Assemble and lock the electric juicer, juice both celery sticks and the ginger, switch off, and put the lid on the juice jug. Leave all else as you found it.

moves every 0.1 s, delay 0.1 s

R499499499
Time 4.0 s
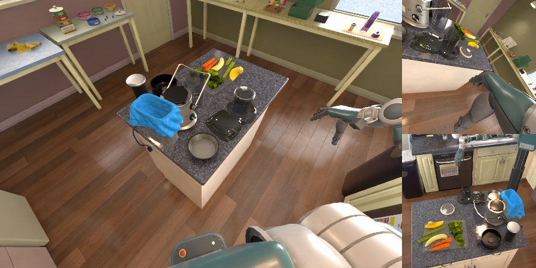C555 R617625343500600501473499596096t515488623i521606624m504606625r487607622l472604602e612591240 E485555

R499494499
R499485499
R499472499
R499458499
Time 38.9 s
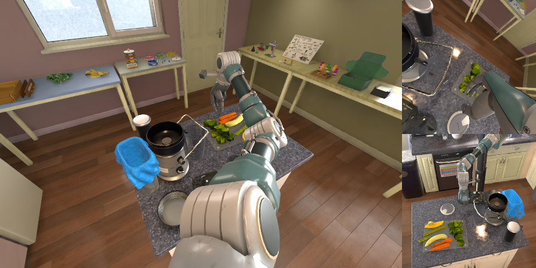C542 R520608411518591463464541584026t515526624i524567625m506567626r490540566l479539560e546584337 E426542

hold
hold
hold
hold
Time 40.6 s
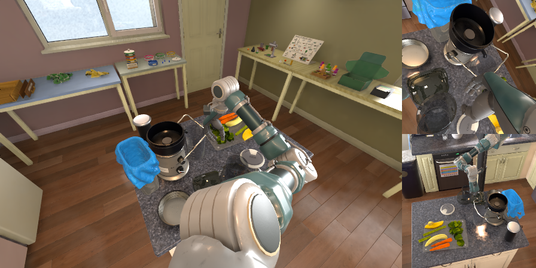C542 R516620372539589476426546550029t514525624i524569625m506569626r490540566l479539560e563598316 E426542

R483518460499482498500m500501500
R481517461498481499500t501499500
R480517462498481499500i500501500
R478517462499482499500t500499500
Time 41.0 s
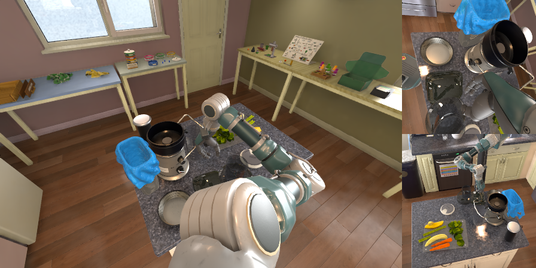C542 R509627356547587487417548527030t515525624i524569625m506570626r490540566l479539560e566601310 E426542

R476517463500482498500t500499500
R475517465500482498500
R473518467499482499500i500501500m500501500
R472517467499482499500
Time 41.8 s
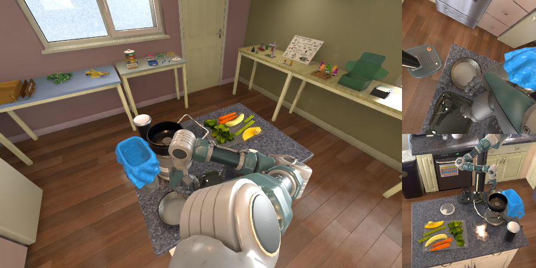C542 R486643327552584515419554477033t515523624i524571625m506571626r490540566l479539560e557601320 E426542

R463515472500482499500t500499500i500501500
R462514473500482499500
R462514474501482499500
R463517476501483499500
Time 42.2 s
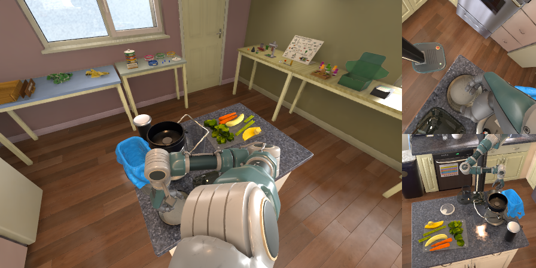C542 R473649317549583528428556459034t515522624i524572625m506572626r490540566l479539560e544601330 E426542

R466519480500485500500
R479513487499491500500
hold
hold
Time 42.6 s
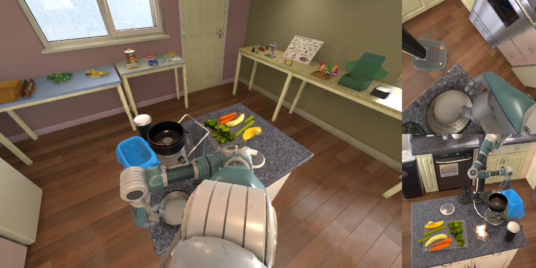C542 R460656310544582538439558446035t515522624i524572625m506572626r490540566l479539560e528608332 E426542

R502499498
hold
hold
R499512500
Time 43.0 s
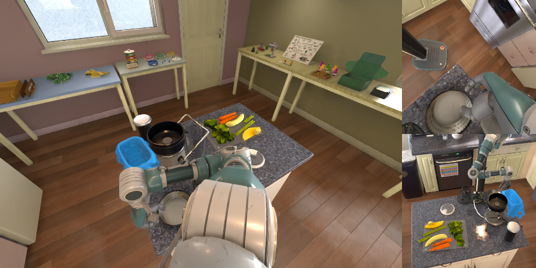C542 R460656310543582538439557446035t515522624i524572625m506572626r490540566l479539560e528608332 E426542

R499524501
R500530501
R499529501
R499524500
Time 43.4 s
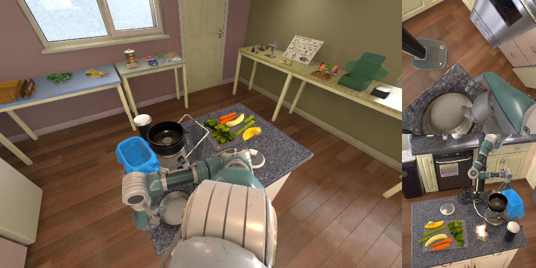C542 R459665311544582538439558446035t515522624i524572625m506572626r490540566l479539560e529611329 E426542

R500517499
R501508498
hold
hold
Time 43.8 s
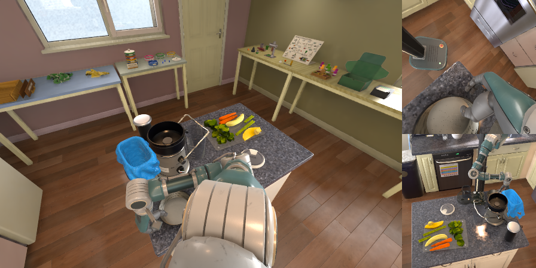C542 R459672311544582538439558446035t515522624i524572625m506572626r490540566l479539560e529612328 E426542

Rt500503500i500497500m500496499
Rt500505500i500495500m500494499
Rt500505500i500495500
Rt500505500i500495500m500495500
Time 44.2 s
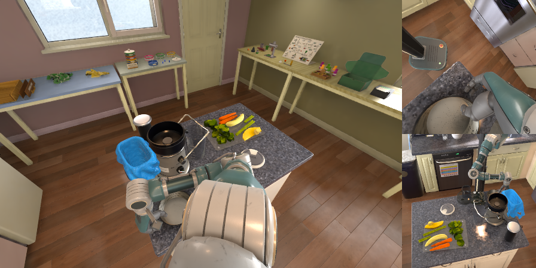C542 R459672311543582538438557446027t515525624i524568625m506567625r490540566l479539560e529612328 E426542

Rt500504500i500495500m500496500
Rt500504500i500495500m500496500
Rt500504500i500495500m500496500
Rt500504500i500495500m500496500
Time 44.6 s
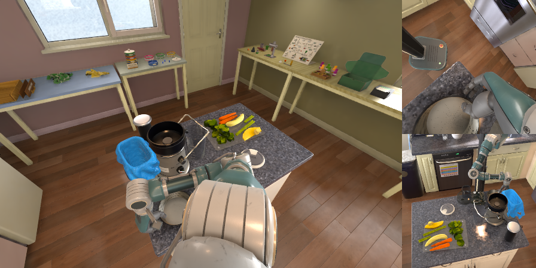C542 R459672311543582538438557446016t515531624i524562625m506562625r490540566l479539560e529612328 E426542

Rt500504500i500495500m500496500
Rt500505500i500495500m500496500
Rt500505500i500494500m500496500
Rt500505500i500494500m500495500
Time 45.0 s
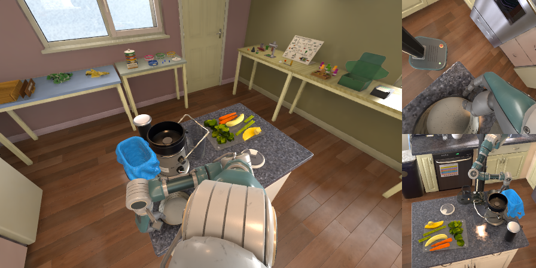C542 R459672311543582538438557446004t515536625i524555626m506556625r490540566l479539560e529612328 E426542

Rt500500499m500495500
Rt500502499i499498499m500500499
Rt500508497i499497498m500499498r500500499l500500499
Rt501515496i498495498m500497498r500500497l500500497
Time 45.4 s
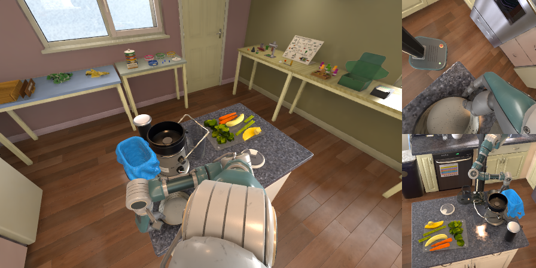C542 R459672311543582538438557446001t515537624i524552626m506554625r490540566l479539560e529612328 E426542

Rt502517494i498492497m499494497
Rt502515495r500500497l501500497
Rm499494497r500500497
Rr500500497l501501498
